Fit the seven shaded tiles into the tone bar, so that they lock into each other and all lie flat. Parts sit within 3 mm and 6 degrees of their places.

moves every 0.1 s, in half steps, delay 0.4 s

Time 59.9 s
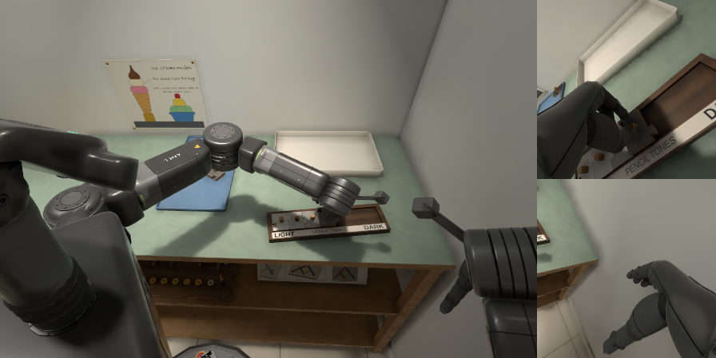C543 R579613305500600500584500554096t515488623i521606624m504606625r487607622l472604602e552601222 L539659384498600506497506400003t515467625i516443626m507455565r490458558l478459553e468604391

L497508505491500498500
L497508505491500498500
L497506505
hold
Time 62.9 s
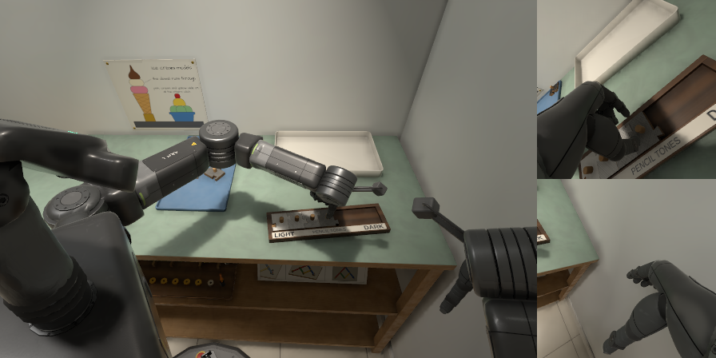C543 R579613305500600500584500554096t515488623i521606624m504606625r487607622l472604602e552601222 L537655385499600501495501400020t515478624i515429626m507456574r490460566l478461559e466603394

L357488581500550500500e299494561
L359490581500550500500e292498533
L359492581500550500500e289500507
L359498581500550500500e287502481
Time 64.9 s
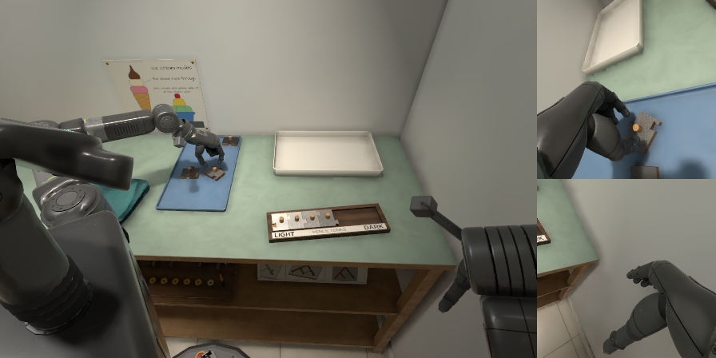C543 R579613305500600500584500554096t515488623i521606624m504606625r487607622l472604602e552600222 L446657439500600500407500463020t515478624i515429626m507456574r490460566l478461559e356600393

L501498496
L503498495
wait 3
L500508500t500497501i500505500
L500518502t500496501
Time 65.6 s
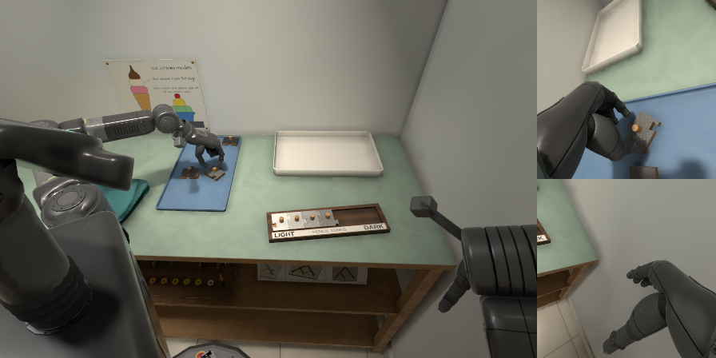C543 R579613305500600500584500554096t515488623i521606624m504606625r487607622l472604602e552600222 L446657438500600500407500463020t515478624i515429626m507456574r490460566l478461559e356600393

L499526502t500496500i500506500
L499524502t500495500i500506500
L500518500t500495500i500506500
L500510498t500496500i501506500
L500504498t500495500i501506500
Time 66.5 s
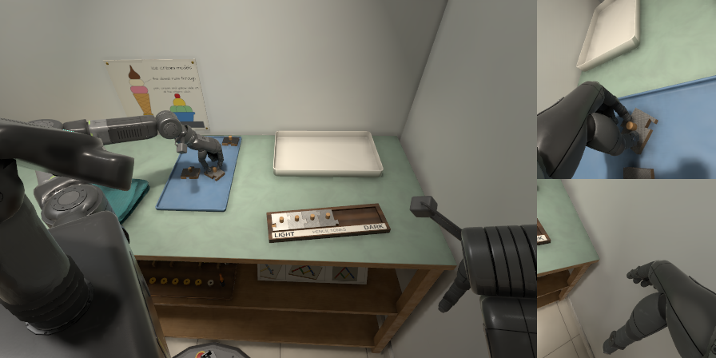C543 R579613305500600500584500554096t515488623i521606624m504606625r487607622l472604602e552600222 L446663439500600500407500463008t515470625i515439626m507456574r490460566l478461559e357600394

Lt500493498i501507497m500500497r500500497l501500497
Lt500492498i501508498m500500497r500500497
Lm500500497r500500497l501500497
L501492498t501492498m500500497r500500497
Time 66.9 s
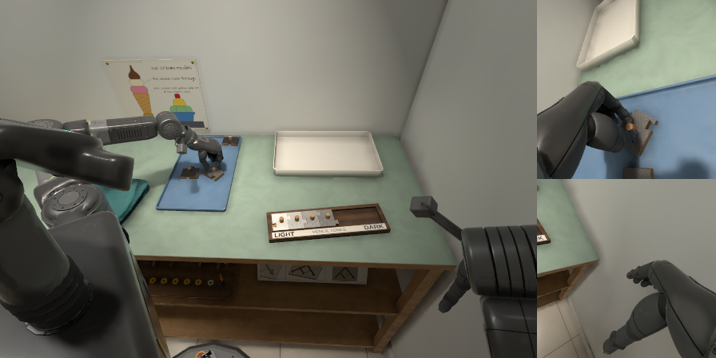C543 R579613305500600500584500554096t515488623i521606624m504606625r487607622l472604602e552600222 L446663439500600500407500463003t515468625i516443627m507456574r490460566l478461559e357600394

L501486498m500500497r500500497l500499498
L501480498
L500476498m500500497r500499498l500499498
L500482498
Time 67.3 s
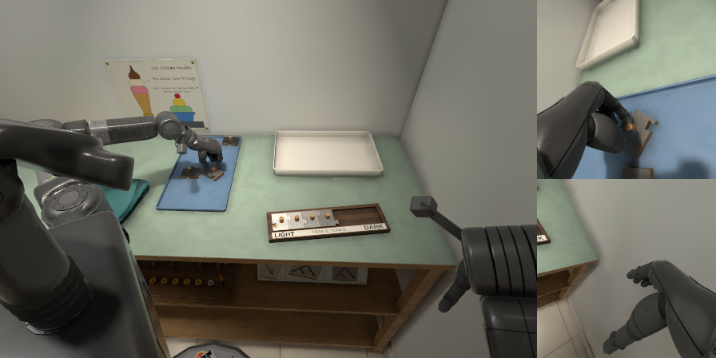C543 R579613305500600500584500554096t515488623i521606624m504606625r487607622l472604602e552600222 L446663439500600500407500463002t515467624i516444626m507456570r490460563l479461556e357600394

L500490498
Lr500499499
hold
hold
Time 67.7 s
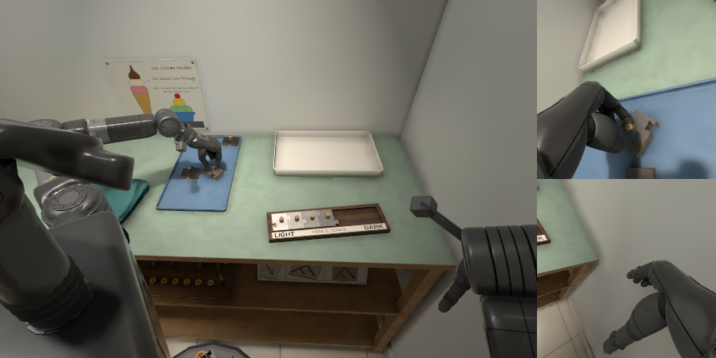C543 R579613305500600500584500554096t515488623i521606624m504606625r487607622l472604602e552600222 L446660439500600500407500463002t515467625i516444626m507456567r490460560l479460554e356600394

L501486498
L505472495500502500500
L521456486500506500500
L543450475502510500500
L580454455502518500500
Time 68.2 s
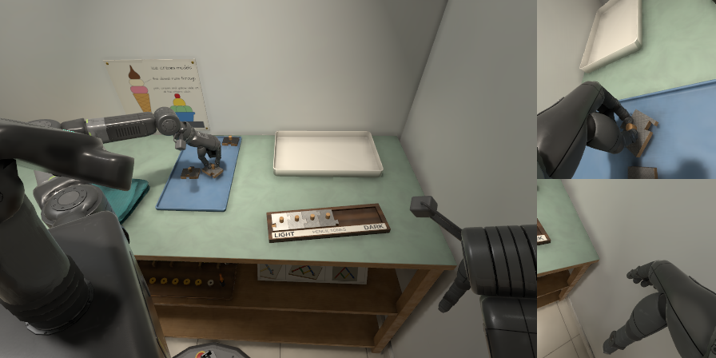C543 R579613305500600500584500554096t515488623i521606624m504606625r487607622l472604602e552600222 L446659439500600500407500463002t515467625i516444626m507456566r490458559l479460553e356600394

L607466440502524501500
L629476431500530502500
L636482427500532500500
L640486424500534500500
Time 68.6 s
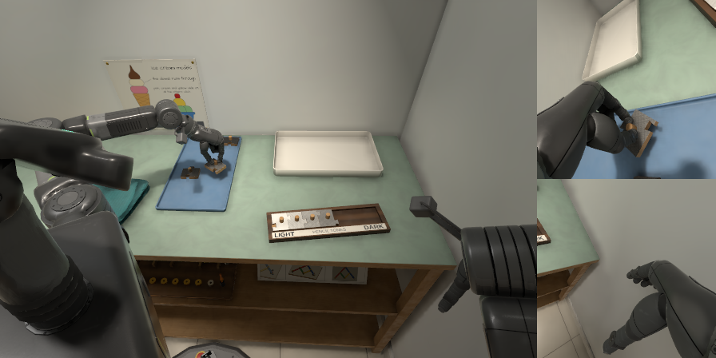C543 R579613305500600500584500554096t515488623i521606624m504606625r487607622l472604602e552600222 L451651436500600500406500467002t515467625i516444626m507456566r490458559l479460553e358600395

L639488422502532500500e622490550
L639492420502532500500e632490541
L639494422502532500500e635490530
L639500422502534500500e645498519
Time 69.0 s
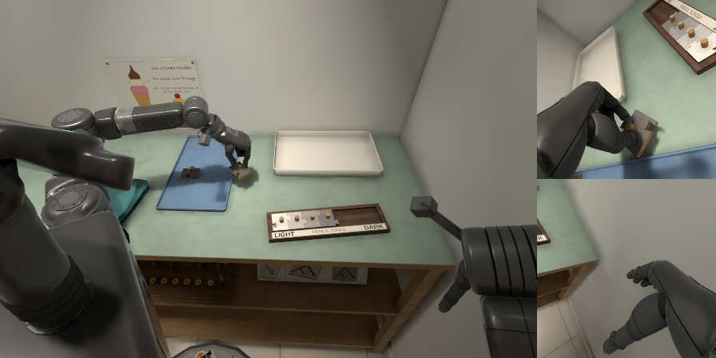C543 R579613305500600500584500554096t515488623i521606624m504606625r487607622l472604602e552600222 L476647423500600501401500487002t515467625i516444626m507456566r490458559l479460553e373599405

L638502424501532498500e646500507
L635506423501532498500e647504494
L635506423501532498500e644506481
L628508427501532498500
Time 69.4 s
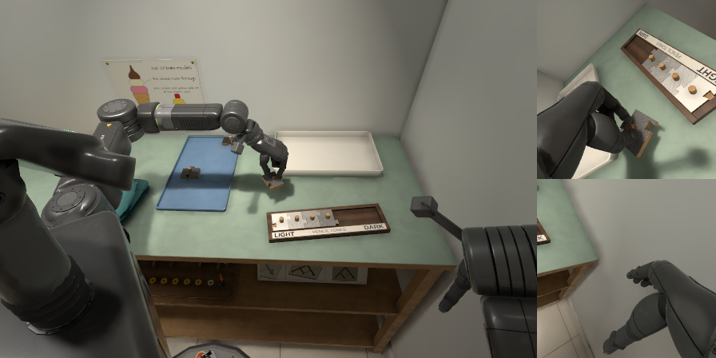C543 R579613305500600500584500554096t515488623i521606624m504606625r487607622l472604602e552600222 L503646409499600502400499509002t515467625i516444626m507456566r490458559l479460553e398598414

L615512434501528498500
L597518445501522498500
L576522458502518500500
L549524473501512498500
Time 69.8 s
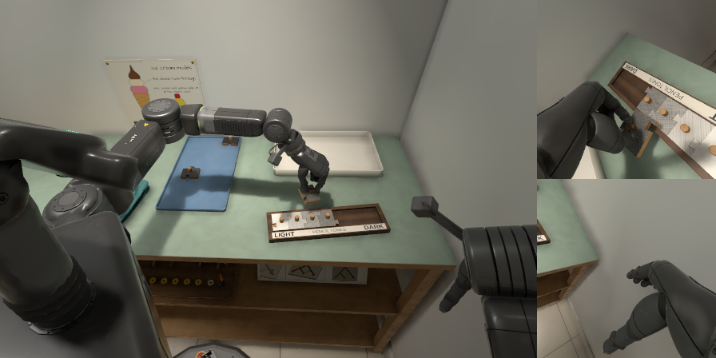C543 R579613305500600500584500554096t515488623i521606624m504606625r487607622l472604602e552601222 L530648394500600502405499530002t515467625i516444626m507456566r490458559l479460553e427598413

L529526484501508498500
L511522495
L503518497
L498510500
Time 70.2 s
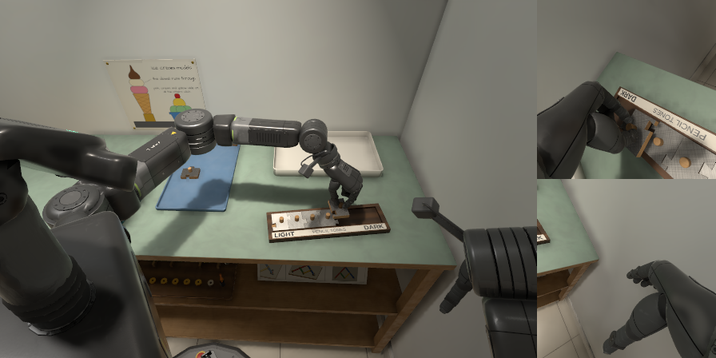C543 R579613305500600500584500554096t515488623i521606624m504606625r487607622l472604602e551600222 L549652384501600503410499544002t515467625i516444626m507456566r490458559l479460553e449602405

hold
hold
hold
hold
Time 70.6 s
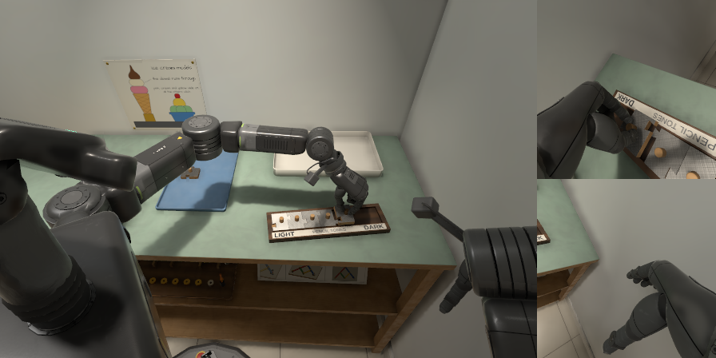C543 R579613305500600500584500554096t515488623i521606624m504606625r487607622l472604602e551600222 L551656383502600503411500546002t515467625i516444626m507456566r490458559l479460553e453605403

L498498500
L496498501
L493500506t502493498i501508497
L490500509
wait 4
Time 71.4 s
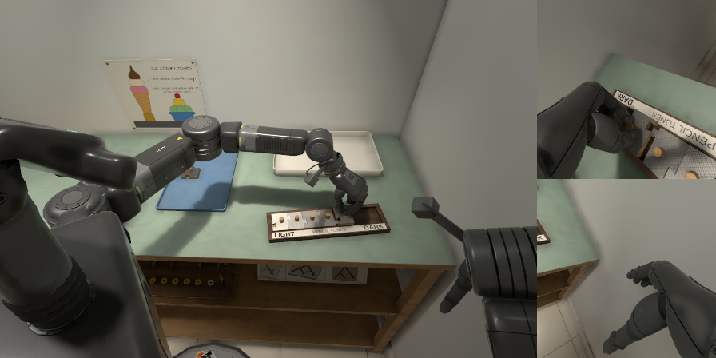C543 R579613305500600500584500554096t515488623i521606624m504606625r487607622l472604602e551600222 L551657383502600504411500546002t515467625i516444626m507456566r490458559l479460553e453605403

hold
L496498501e500492500
hold
hold
L498496500
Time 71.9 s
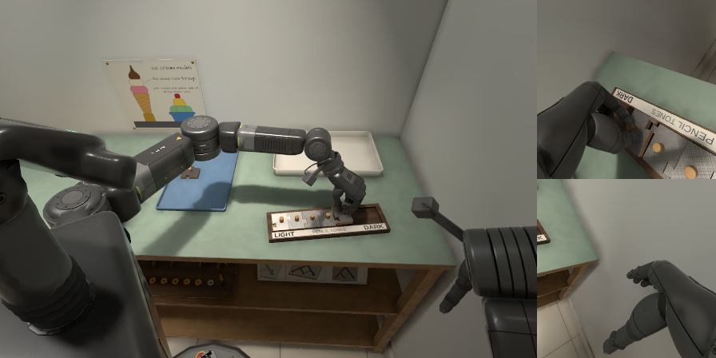C543 R579613305500600500584500554096t515488623i521606624m504606625r487607622l472604602e551600222 L550657384502600503411500546002t516467625i516445626m507456566r490458559l479460553e452605403

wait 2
L500498498503504503500
L500500498503506505500
L501500498503506505500
L500502500503504503500
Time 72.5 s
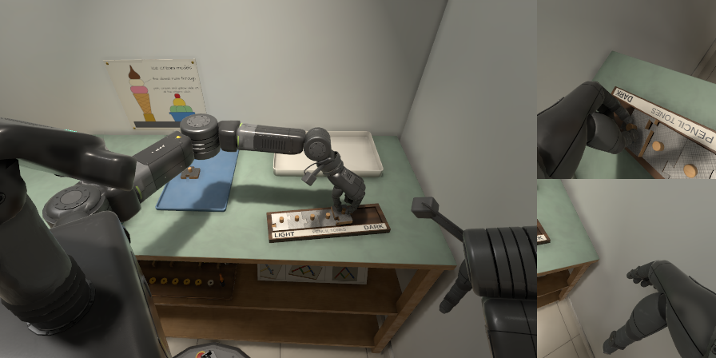C543 R579613305500600500584500554096t515488623i521606624m504606625r487607622l472604602e551600222 L550657384502600504411500546002t516467625i516445626m507456566r490458559l479460553e452604403

L500504500
L498506500
L496506501
L496504501
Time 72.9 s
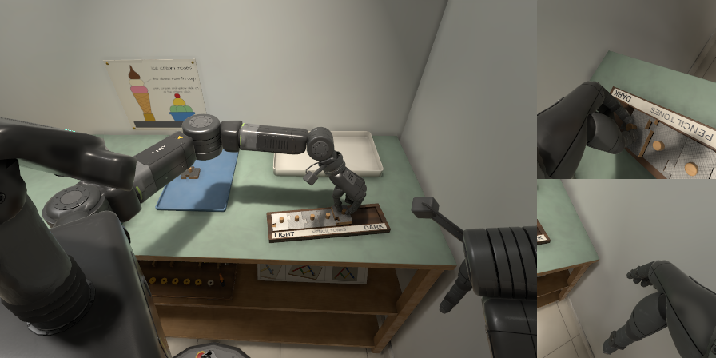C543 R579613305500600500584500554096t515488623i521606624m504606625r487607622l472604602e551600222 L550658384499600505413497549002t516467625i516445626m507456566r490458559l479460553e454604402

L498504499
hold
L498504499498500500500
L496506501494500500500
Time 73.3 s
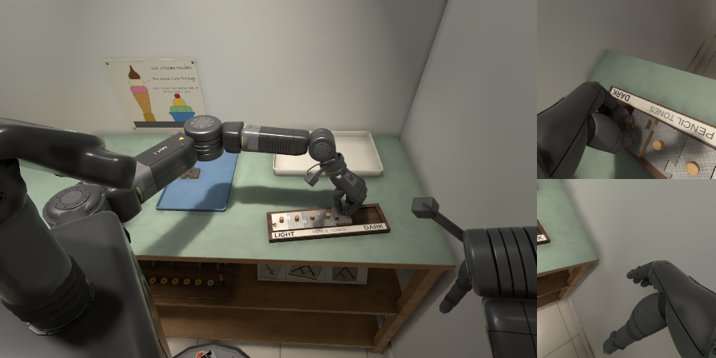C543 R579613305500600500584500554096t515488623i521606624m504606625r487607622l472604602e551600222 L551659384498600506413496550002t516467625i516445626m507456566r490458559l479460553e454605402

L497510503491500498500
L497510505491500498500t500495499i501505499
L498508507t499496499i501505498
hold
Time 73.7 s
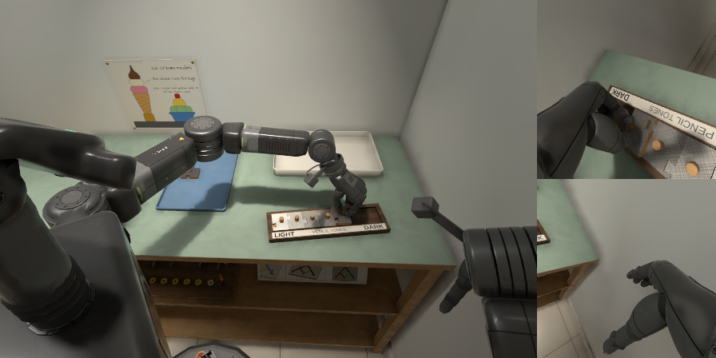C543 R579613305500600500584500554096t515488623i521606624m504606625r487607622l472604602e551600222 L551660384498600506413496550002t516467624i516445626m507456566r490458559l479460553e454605402

hold
Lt498497499i500503499
hold
L499500504t499498500i500501500
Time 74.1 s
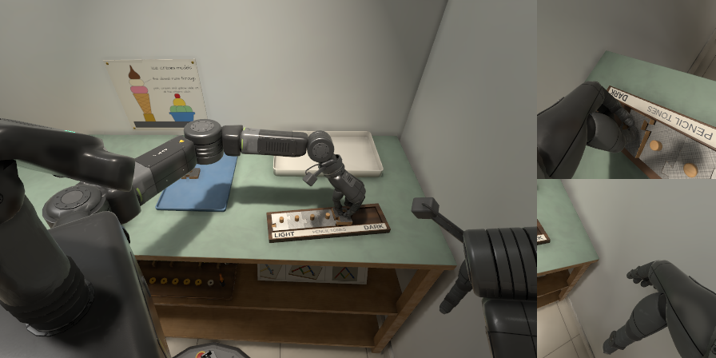C543 R579613305500600500584500554096t515488623i521606624m504606625r487607622l472604602e551600222 L550661384499600500413499550000t517463624i517449625m507456566r490458559l479460553e454607402

L499492504t501500500i501500500
L499486504t500501500i500499500
L499480502500498500500t500502500i500499500
L496480501498498500500t499503500i499498500
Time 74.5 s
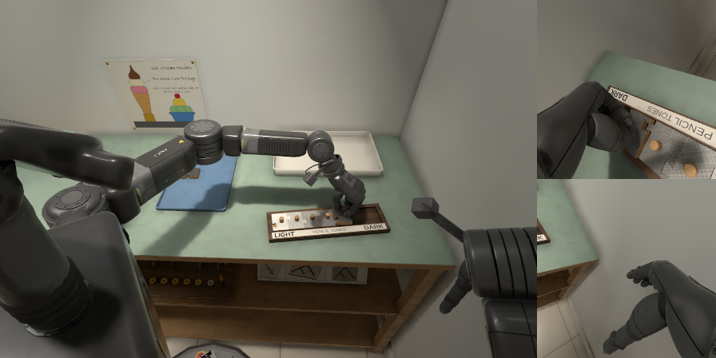C543 R579613305500600500584500554096t515488623i521606624m504606625r487607622l472604602e551600222 L550661384499600500413499550000t517463623i517448625m507456566r490458559l479460553e454608402

L498484500496500501500t500503500i500497500
L499490502495500503500t499509500i499488500m500500502r500500502l500500502
L501494506491500506500t499512501i499484501m500499504r500502503l500502503
L502496508487500507500t498508501m500500504r500503504
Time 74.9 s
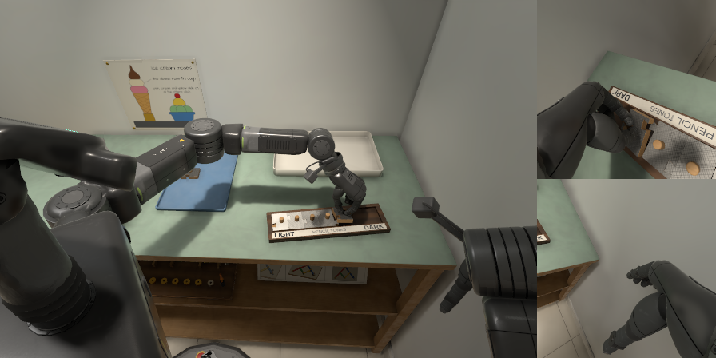C543 R579613305500600500584500554096t515488623i521606624m504606625r487607622l472604602e551600222 L551659385499600500413499549000t517465624i517447625m507456566r490458559l479460553e454607402

L502496510484500508500t499504500i499493500m500499504r500502503l501501503
L502498508484500510500m500500502r500500502
L500498506488500509500m500500502r500500502
L499498502493500506500m500500502r500500502l500500502
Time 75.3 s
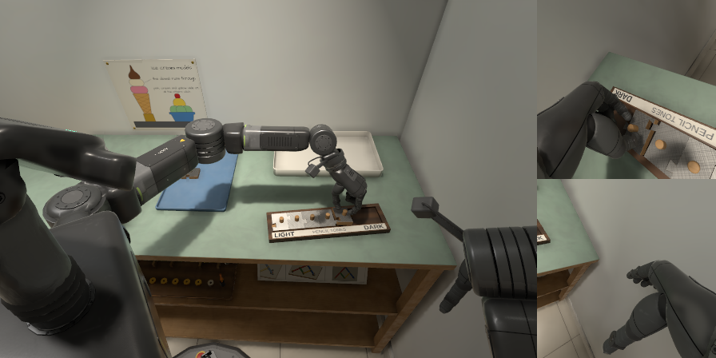C543 R579613305500600500584500554096t515488623i521606624m504606625r487607622l472604602e551600222 L551657385496600496413498549016t516475624i516434625m507456568r490460561l479461555e455606401

L498498500496500501500r500500502
Lm500500502r500499501
hold
L498498500m499501501
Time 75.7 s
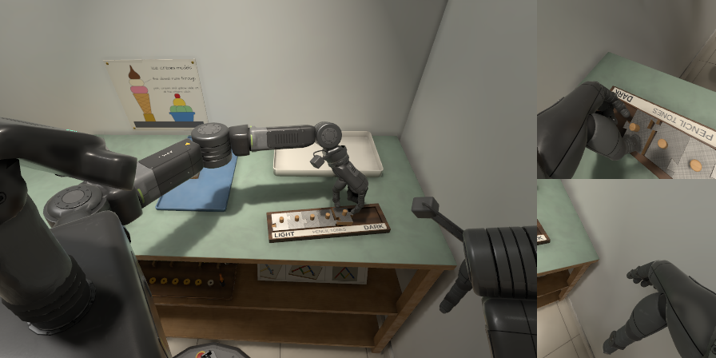C543 R579613305500600500584500554096t515488623i521606624m504606625r487607622l472604602e551600222 L551657386490599486413498550019t515477624i515430625m507456572r490461564l479461558e459608398

L498500500t500498500i500501500
L498504499502500501500t500496500i500503500
L498510499i500503500
L498512499t500497500i500504500
L498512499t499497500
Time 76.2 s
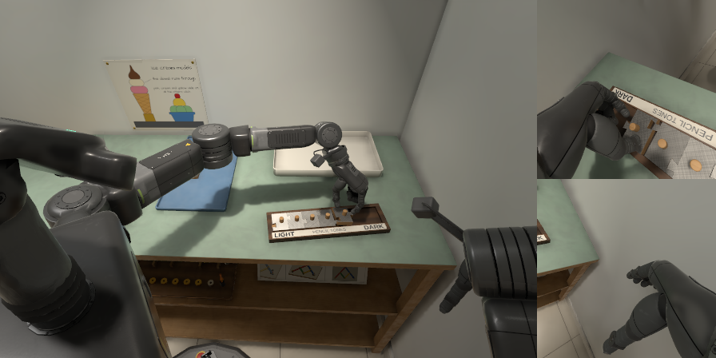C543 R579613305500600500584500554096t515488623i521606624m504606625r487607622l472604602e551600222 L551657387490598485413498550019t515477624i515429625m506456574r490460566l479461559e460608398

L498506499t499497500i499504500
Lt500497500i500504500
Lt500497500i500504500
Lt500497500i500504500
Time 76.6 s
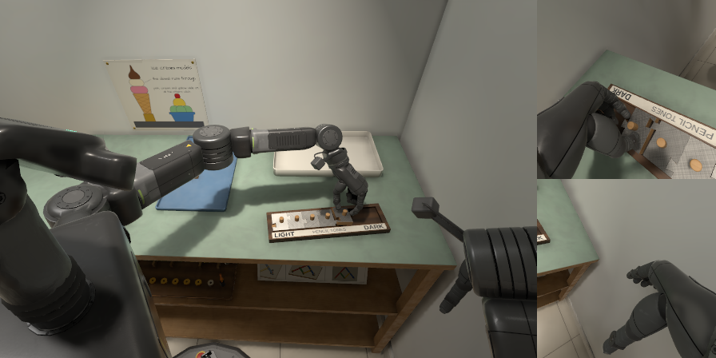C543 R579613305500600500584500554096t515488623i521606624m504606625r487607622l472604602e551600222 L551660386489598486413497550013t516473624i516433625m506457574r490460566l479461559e460609397

Lt500497500i500504500
Lt500497500i500504500
Lt500497500i501505500
L500498498t500497500i501505500
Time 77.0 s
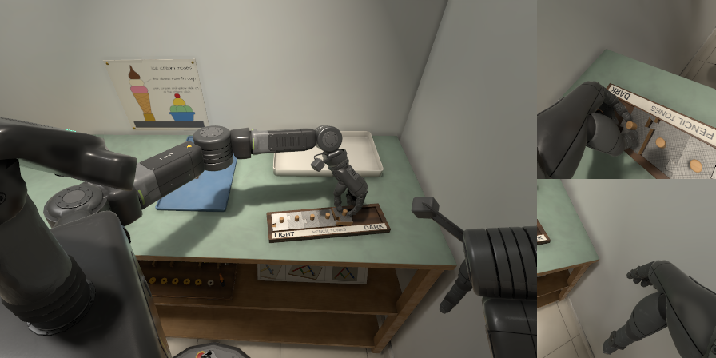C543 R579613305500600500584500554096t515488623i521606624m504606625r487607622l472604602e551600222 L551660386489598486413497550007t515469624i516437625m506457574r490460566l479461559e460609397

Lt500498499i500503499
L500498498t501494498i501506497m501500497r500499498l500499498
L500496500r500500497l501500497
L500492500t501492498i501506498m500500497l501500497
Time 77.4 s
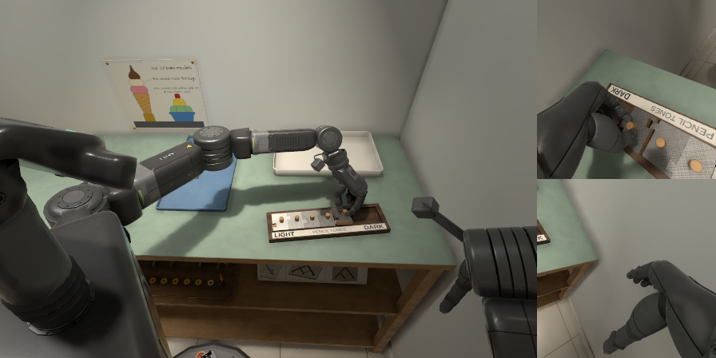C543 R579613305500600500584500554096t515488623i521606624m504606625r487607622l472604602e551600222 L551660386489598486413497550003t515466624i516441626m506457574r490460566l479461559e460609397

L498486500m500500497r500500497l500500498
L498484500m500500497r499500497l500499498
L499484502t500494498m500500497l500499498
L498486500i501507498m500500497r500499498
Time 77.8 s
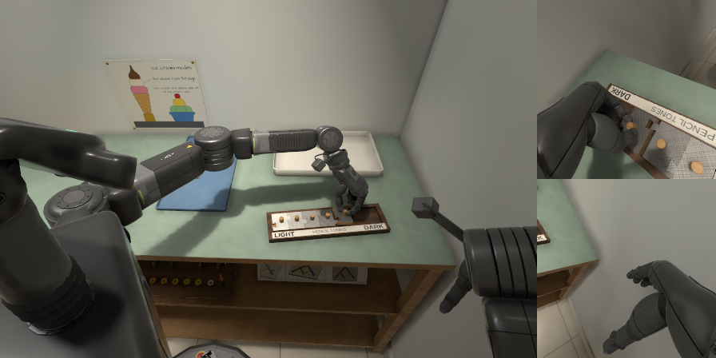C543 R579613305500600500584500554096t515488623i521606624m504606625r487607622l472604602e551600222 L552660386489598486413497550002t515466624i516442625m507456571r491460563l479461557e461609397

L497488497508500498500
L494490493515500494500t501494499m500500498l500499499e483484515
L491492490520500489500r499499499e477482522
L489496488521500486500
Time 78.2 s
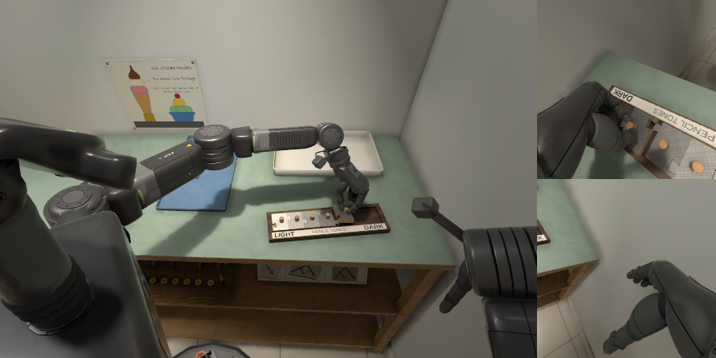C543 R579613305500600500584500554096t515488623i521606624m504606625r487607622l472604602e551600222 L552658386489598486413497550002t515465624i516442625m506456568r490460560l479460554e461608397

L489498488518500489500
L492500492515500492500
L495500495511500493500
L495500497
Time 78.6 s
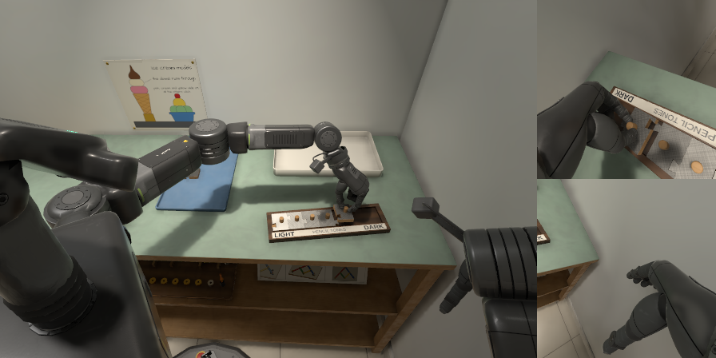C543 R579613305500600500584500554096t515488623i521606624m504606625r487607622l472604602e552601222 L551657385494600496413496549002t515466624i516442625m507456566r490459559l478459553e458606400

L497498497
L498498499502500500500
hold
hold
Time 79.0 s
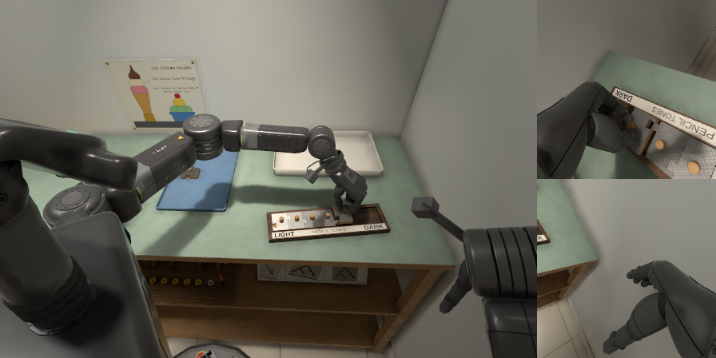C543 R579613305500600500584500554096t515488623i521606624m504606625r487607622l472604602e552601222 L550657384499600505413497549002t515466624i516442625m507456566r490458559l478459553e454604402

L498498500500498502500
L498500500503496505500
L498502500503494505500
L498502499503496503500
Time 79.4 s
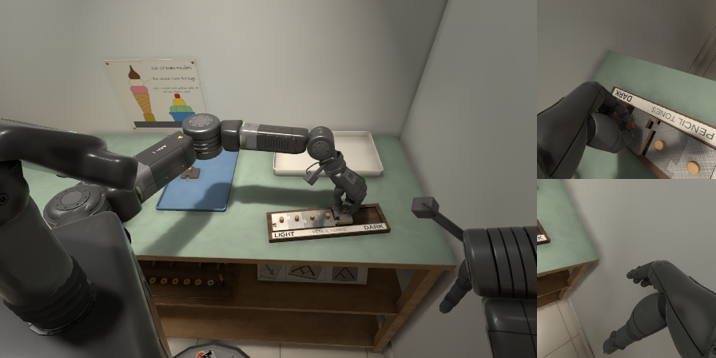C543 R579613305500600500584500554096t515488623i521606624m504606625r487607622l472604602e552601222 L550657384499600507413496549002t515466624i516442625m507456566r490458559l478459553e454604403

L496500499502498501500
L498498499
L498498500
L498498500
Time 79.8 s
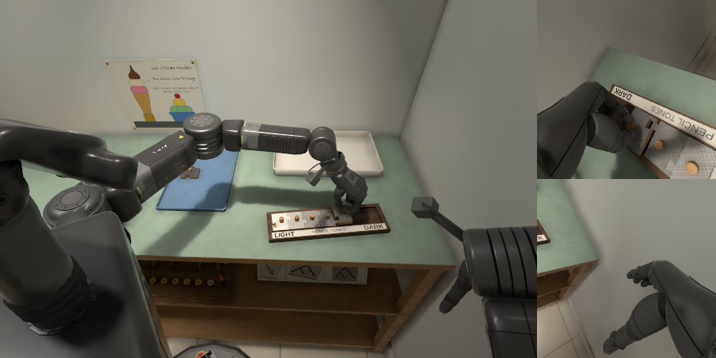C543 R579613305500600500584500554096t515488623i521606624m504606625r487607622l472604602e552601222 L550658385496600508412493546002t515466624i516442625m507456566r490458559l478459553e455603402

hold
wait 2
L498500499498500500500
L498504500t502493498i501506499r500499499
L498506500
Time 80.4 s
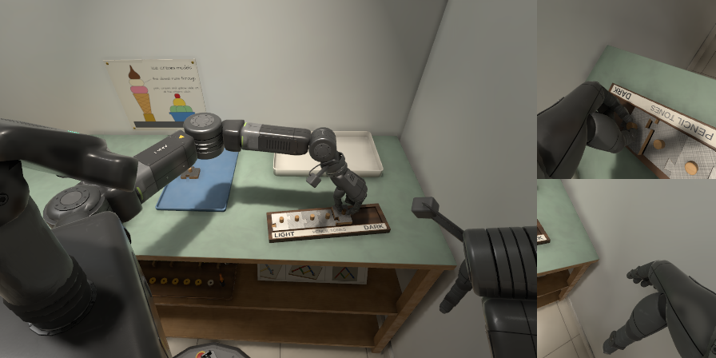C543 R579613305500600500584500554096t515488623i521606624m504606625r487607622l472604602e552601222 L550658384496600509412492546002t515466624i516442625m507456566r490458559l478459553e455603402

L496504501500498500500
L496504501
L496504501
L498504499
L498504499496500499500
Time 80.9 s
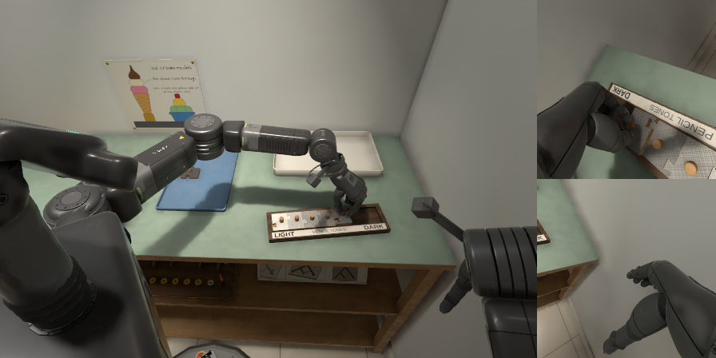C543 R579613305500600500584500554096t515488623i521606624m504606625r487607622l472604602e552601222 L550659385496600508412492546002t516465624i516442626m507456565r490458558l478459553e455603402

L498506500494500500500
L497508503491500498500
L497510505492500500500
L497510505494500500500
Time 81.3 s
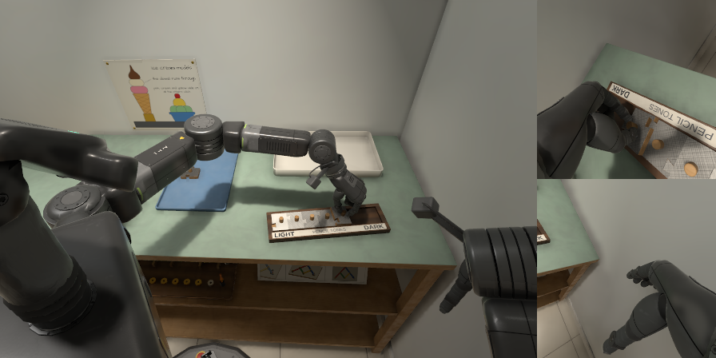C543 R579613305500600500584500554096t515488623i521606624m504606625r487607622l472604602e552601222 L550660385496600508411492545001t516465624i516441626m507456565r490458558l478459553e455604402

Lt500495499
hold
hold
L496504501
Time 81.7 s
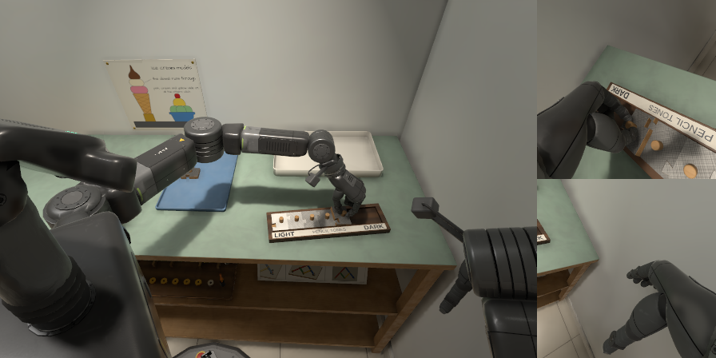C543 R579613305500600500584500554096t515488623i521606624m504606625r487607622l472604602e552601222 L550661385496600502411496546001t517464624i516441626m507456565r490458558l478459553e454606402

L498498500500500498500
L496496501500502494500
L494494501499504488500i501508497
L492494500500504485500
L492494500498504484500
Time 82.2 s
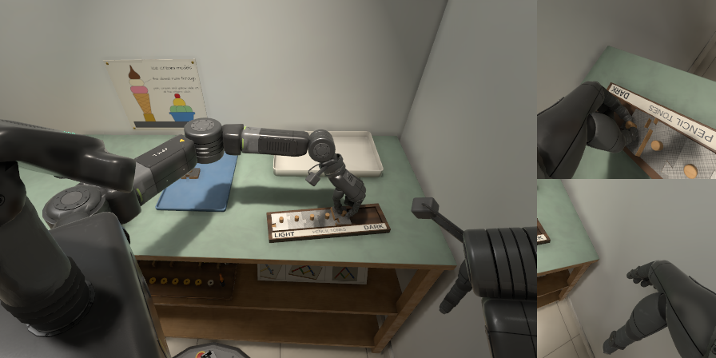C543 R579613305500600500584500554096t515488623i521606624m504606625r487607622l472604602e552601222 L550661385496600502411496546001t516464624i516441626m507456565r490458558l478459553e455606402

L494494500498504482500e474506513
L494494500498504482500
L493494498499504486500
L494496500500504490500t500493498i501506498
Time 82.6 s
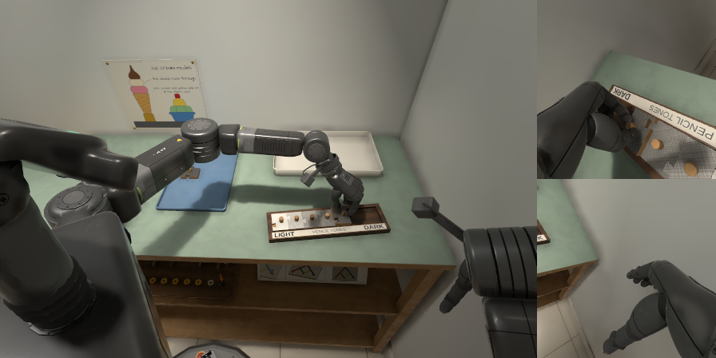C543 R579613305500600500584500554096t515488623i521606624m504606625r487607622l472604602e552601222 L550660385504600501412502548002t516466624i516442626m507456565r490458558l478459553e451607404

hold
hold
hold
L500498498503498503500
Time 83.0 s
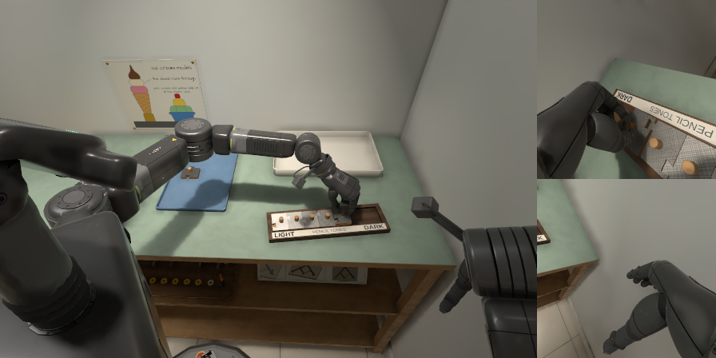C543 R579613305500600500584500554096t515488623i521606624m504606625r487607622l472604602e552600222 L549659385514599500414512550002t516466625i516443625m507456565r490458558l478459553e446609406

L501500498506496507500
L501498496509494510500
L501498498509494510500
L500498498506496509500
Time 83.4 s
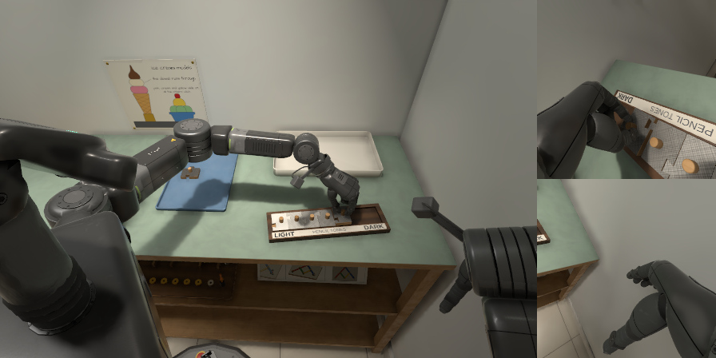C543 R579613305500600500584500554096t515488623i521606624m504606625r487607622l472604602e552600222 L549659385515599500415513550002t516466624i516442625m507456565r490458558l478459553e445609406

L500498500503498505500
hold
hold
hold
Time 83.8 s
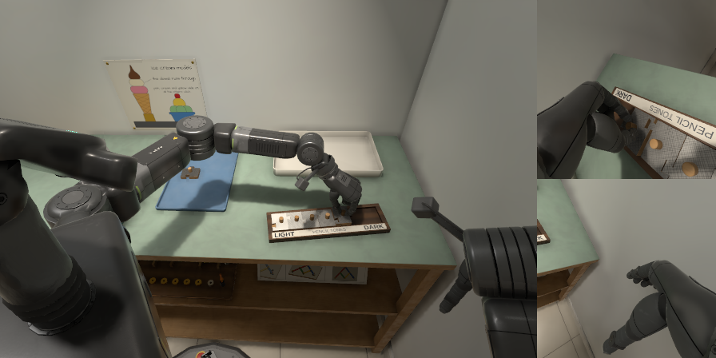C543 R579613305500600500584500554096t515488623i521606624m504606625r487607622l472604602e552600222 L550660384509599505412505548002t516466624i516442625m507456565r490458558l478459553e448607405

L498500499500498500500
L498500499500498502500
L498502499
L498502499
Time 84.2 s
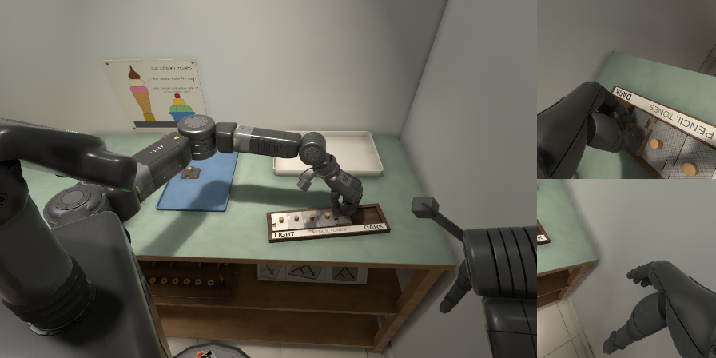C543 R579613305500600500584500554096t515488623i521606624m504606625r487607622l472604602e552600222 L550660385507600506412503547002t516466624i516442625m507456565r490458558l478459553e449606405

L498504499
L498504500496500499500
L499506502494500500500
L497508505491500498500
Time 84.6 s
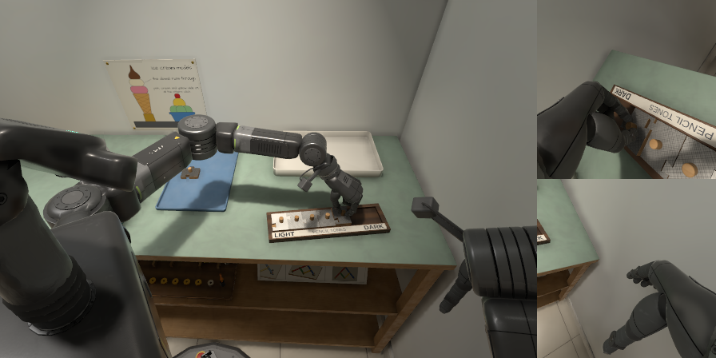C543 R579613305500600500584500554096t515488623i521606624m504606625r487607622l472604602e552600222 L550660385506600507412502547002t516466624i516442625m507456565r490458558l478459553e450606405

hold
hold
hold
Lt500497499i500503499
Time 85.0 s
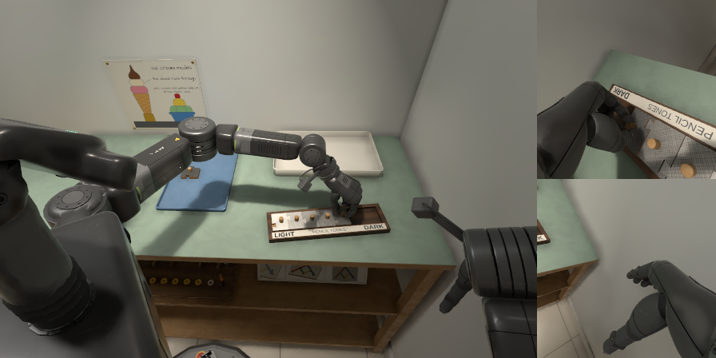C543 R579613305500600500584500554096t515488623i521606624m504606625r487607622l472604602e552600222 L550662385506600504412504547002t516466624i516442625m507456565r490458558l478459553e450607405

L498496499t501500500i500501500
L498494499t500501500i500499500
L498492500t500502500i500498500
L498484500t500502500i500498500
L498474500t500503500i500497500
